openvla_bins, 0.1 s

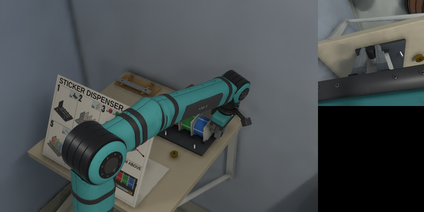R 212 93 1510, -9 69 72, -58 55 -60, 19. Base. Camera 1946, -5 -75 -65

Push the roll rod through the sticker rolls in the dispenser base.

125 127 130 128 128 128 0 128 128 128
